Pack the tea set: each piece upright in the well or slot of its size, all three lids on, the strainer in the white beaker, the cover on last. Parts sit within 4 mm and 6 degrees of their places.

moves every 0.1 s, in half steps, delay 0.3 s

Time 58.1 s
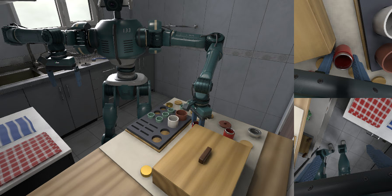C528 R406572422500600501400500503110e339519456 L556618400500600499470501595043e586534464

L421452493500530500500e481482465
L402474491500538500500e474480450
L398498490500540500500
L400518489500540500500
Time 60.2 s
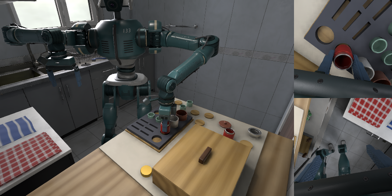C528 R406572422500600501400500503110e339519456 L518618396501600499522501598043e572535443

L500510500
L500510500
L500508498
L500508500
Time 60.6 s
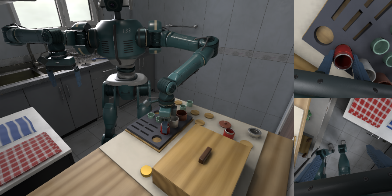C528 R406572422500600501400500503110e339519456 L518620396500600499522500598043e571536443

L500508500
L500506500
hold
hold
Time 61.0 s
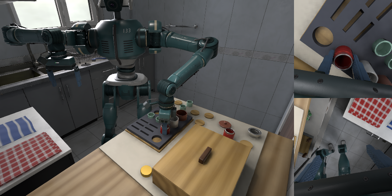C528 R406572422500600501400500503110e339519456 L518622396500600499522501598043e571537442

L500500500500500500510
L500500500500500500506
hold
hold
L500496500
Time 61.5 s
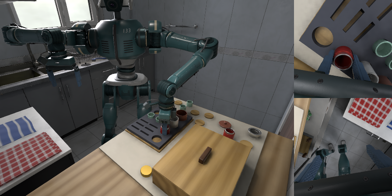C528 R406572422500600501400500503110e339519456 L518622396500600499522500598050e571537442

L500472500
L504444499500498500500
L530430496500488500500e525464524
L560430494500476500503
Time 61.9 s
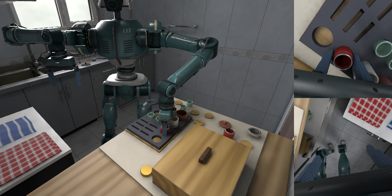C528 R406572422500600501400500503110e339519456 L518621396500600500522500598049e571536443

L586450493502464500500
L602474490502456502500
L609490486500454500500
L611496486500452500504
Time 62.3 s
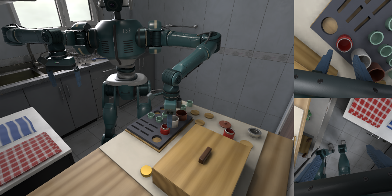C528 R406572422500600501400500503110e339519456 L527606395501600499509501600052e578530450

L612502488500452500500
L612508488500454500500
L610512488500454500500e512500518
L609514486500454500500e506498509
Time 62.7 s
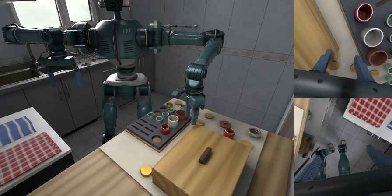C528 R406572422500600501400500503110e339519456 L551604393500600500473500596056e584531460

L606518487500456500500
L600526488500458500500
L574532491500468498500
L544532493500482498500
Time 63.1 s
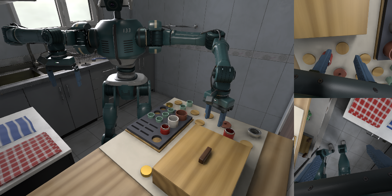C528 R406572422500600501400500503110e339519456 L573606391500600500445500584056e585531463

L520520496500492498500
hold
hold
hold
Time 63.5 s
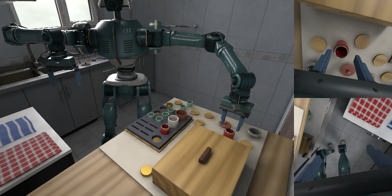C528 R406572422500600501400500503110e339519456 L590613389500600500426499568056e584534460

L498508500
L498520500
L498532500
L500540500
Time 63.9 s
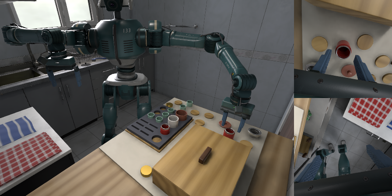C528 R406572422500600501400500503110e339519456 L590614389500600500426500567056e584534460

L500534500
L500524500
L500514500
L500508500
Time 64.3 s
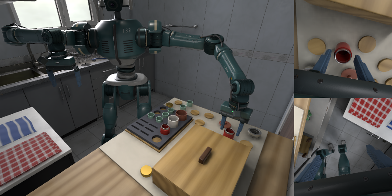C528 R406572422500600501400500503110e339519456 L590620389500600500426500567056e583537459

hold
hold
L500500500500500500482
hold
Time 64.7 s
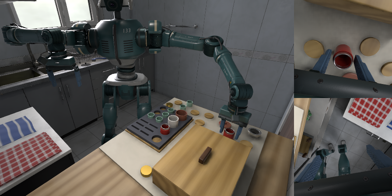C528 R406572422500600501400500503110e339519456 L590624389500600500426500567056e582538458

hold
hold
L500496500
L498474498500500500493
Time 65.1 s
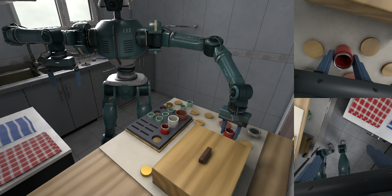C528 R406572422500600501400500503110e339519456 L590624389500600500426500567043e582538458

L492448500500502500500
L473428499500508500504
L453422499500514500500
L433430499500518500500
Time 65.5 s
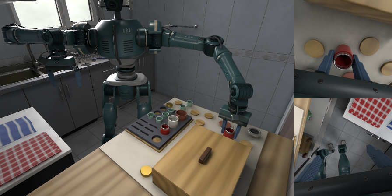C528 R406572421500600501400500503110e339519456 L589620389500600500426500568043e583536459

Re500500500 L416446496500522500500e499478496
L405462496502526500500e493484487
L399474496502528502500e488490480
L397486496500528502500e484492473
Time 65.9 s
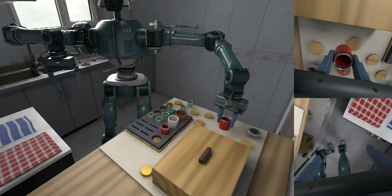C528 R406572422500600501400500503110e339519456 L580606388500600499433501574043e585532462

L397492496500528500500e479494465
L397498496500528500500e473496458
L397504496500528502500e469496455
L395510496500530502500
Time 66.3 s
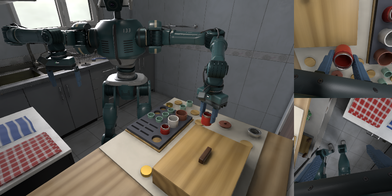C528 R406572422500600501400500503110e339519456 L555599387500600500452500588043e581529455

L399514496500528500500
L399520496500528500500
L401528495500526500500
L409540496500524502500
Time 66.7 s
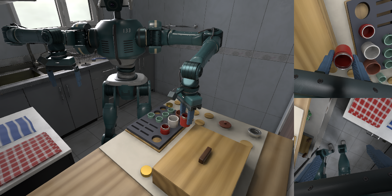C528 R406572422500600501400500503110e339519456 L532600386500600500473500596043e574529445

L424548497498520502500
L455550499498514500500
L484544499
L498526500
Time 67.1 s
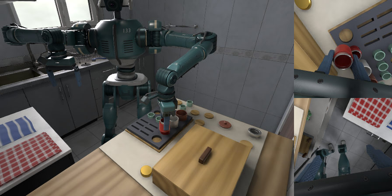C528 R406572422500600501400500503110e339519456 L512608385500600500491500600043e563533435

hold
L500500500
hold
hold
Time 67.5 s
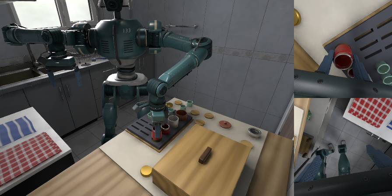C528 R406572422500600501400500503110e339519456 L508615385500600500496500600043e561536433

L500502500502500500500
L500506500
L500508500
L502510500
L500510500
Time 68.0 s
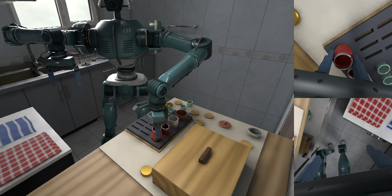C528 R406572422500600501400500503110e339519456 L508616385500600500496500600043e560536433

L500510500
L500510500
L500510500
L500508500
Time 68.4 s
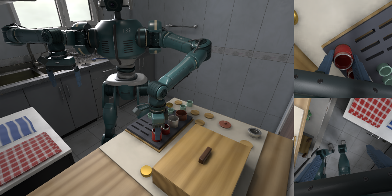C528 R406572422500600501400500503110e339519456 L508618385500600501496499600043e560537433

L500508500
L500510500
L500510500
L500506500
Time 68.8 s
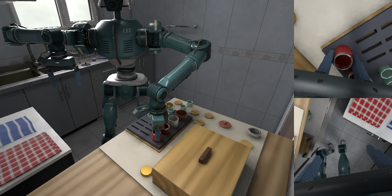C528 R406572422500600501400500503110e339519456 L508620385500600500496500600043e560538433

hold
hold
L500500500500500500510
L500500500500500500506
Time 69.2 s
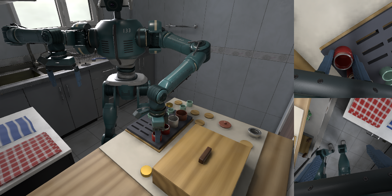C528 R406572422500600501400500503110e339519456 L508622385500600500496500600043e559539433

hold
hold
L500494500e497488496
L500470500500494500500e504480501
L500442500500484500500e511472506
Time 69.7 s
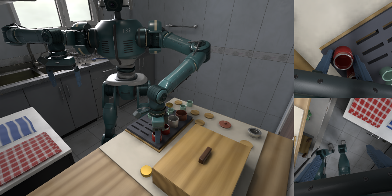C528 R406572422500600501400500503110e339519456 L508622385500600500496500600049e559539433

L500424500500470500500
L500418500500460500500
L500422500500452500500
L500434500500450500500
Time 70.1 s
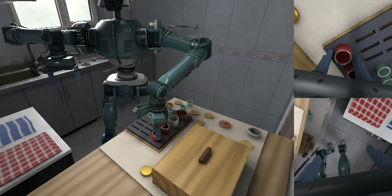C528 R406572422500600501400500503110e339519456 L508615385500600500490500599049e560535433

L500460500500462500500
L500484498500474500500
L500498500502486500500
hold
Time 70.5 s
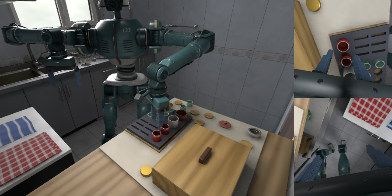C528 R406572422500600501400500503110e339519456 L508597385500600500454500589049e563527435

hold
B500500502
B500500512
B500500528
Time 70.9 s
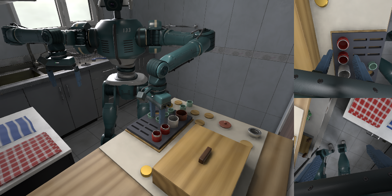C528 R406572422500600501400500503110e339519456 L508596385500600500446500584049e563527435

B500500545
B500500557
B500500560
B500500558
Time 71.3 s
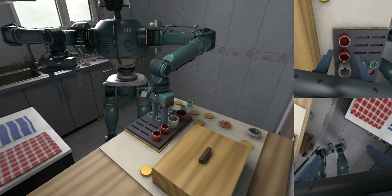C528 R411572419500600501400500497110e343519446 L515596388500600500441500581049e569527443

B500500548
B500500531
B500500513
hold
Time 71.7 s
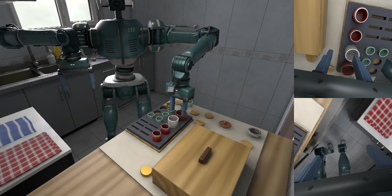C528 R428572412500600501402500480110e356519428 L536597400500600500428500569049e579527463

hold
hold
hold
L519498515507502493500
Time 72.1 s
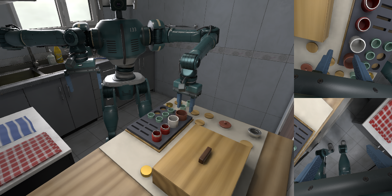C528 R432572411500600501403500476110e358519425 L540596403500600500425500566049e580527466

L543500530517506482505
L566514546525508473500
L583528557532510465508
L588536562533510463500
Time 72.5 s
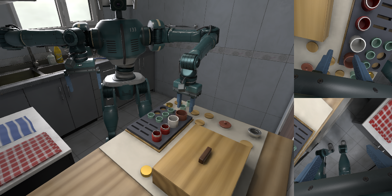C528 R432572411500600501403500476110e358519425 L541596404502600502426500567049e580527466

L587540560533510463500
L587542560533510463500
L585544559533510463500e492518489
L580546553532510465500e489518488
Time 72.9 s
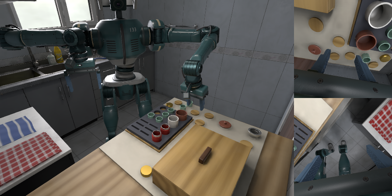C528 R432572411500600501403500476110e358519425 L560603418529592525431502573060e580528466

L573548547529508470500
L549546533520506478500
L526538517510504488500
L509520506
